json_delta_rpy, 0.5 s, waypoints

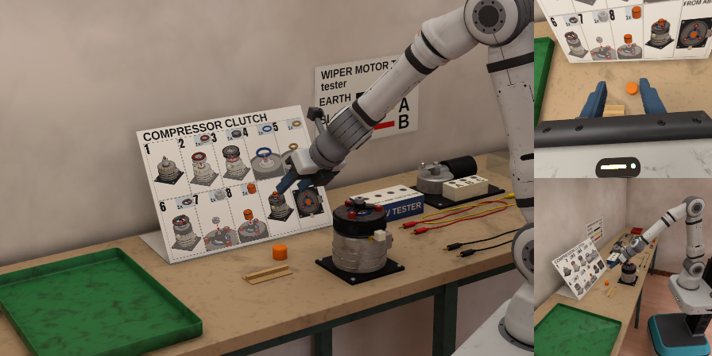R 621 -39 176, 71 -13 -69, -30 -94 -13, 46. Base. Camera -374 1388 781, 57 -76 -32, -81 -59 -3

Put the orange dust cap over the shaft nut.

{"arm": {"position": {"x": 27.4, "y": 11.6, "z": -112.3}, "rotation": {"roll": -5.6, "pitch": 6.9, "yaw": -28.3}}}
